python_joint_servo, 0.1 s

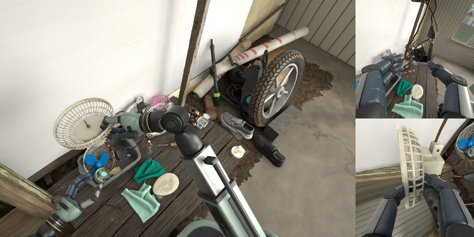R joints 0 128 108 35 -74 150, 639 -33 738, 70 55 -46, -36 -28 -89, 0, tips 0 7 138, 12 20 150, -12 19 150. L joints 16 90 100 88 -91 16, 612 77 515, 25 -97 -4, -92 -25 29, 50, tips 0 35 146, 12 -33 146, -12 -33 147. Torso joints 19. Camera 250 83 1340, 36 -43 -82, -68 -72 8
right.servo_j([-0.005, 2.226, 0.108, 0.605, -1.290, 2.612])
right.gripper.move(0.000)
right.move_thumb(0.000, 0.007, 0.138)
right.move_index(0.012, 0.020, 0.150)
right.move_middle(-0.012, 0.019, 0.150)
left.servo_j([0.279, 1.563, 0.100, 1.535, -1.593, 0.283])
left.gripper.move(0.050)
left.move_thumb(0.000, 0.035, 0.146)
left.move_index(0.012, -0.033, 0.146)
left.move_middle(-0.012, -0.033, 0.147)
torso.move(0.019)

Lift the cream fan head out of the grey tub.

right.servo_j([-0.004, 2.227, 0.106, 0.610, -1.282, 2.608])
right.move_thumb(0.000, 0.032, 0.113)
right.move_index(0.012, -0.016, 0.132)
right.move_middle(-0.012, -0.014, 0.134)
left.gripper.move(0.051)
left.move_thumb(0.000, 0.034, 0.146)
